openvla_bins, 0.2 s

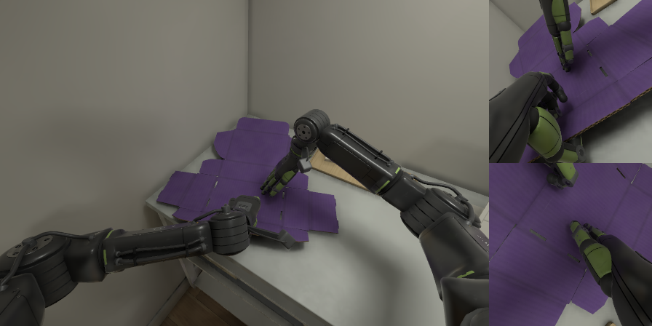R 156 82 681, 47 70 53, -84 19 50, 32, tips 55 104 75, 27 145 95, 3 157 98, -18 145 97, -40 123 85. L 17 165 615, 3 62 78, -22 77 -60, 29, tips 16 -16 107, 16 -78 108, 6 -43 75, -10 -40 66, -21 -39 59. Base. Head -15 44. Camera 571, 0 -72 -69

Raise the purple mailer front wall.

128 128 128 128 128 128 82 128 128 128 128 128 128 128 128 128 128 128 128 128 128 128 129 117 129 124 127 129 75 128 128 128 128 128 128 128 128 128 128 128 128 128 128 128 128 128 128 128 128
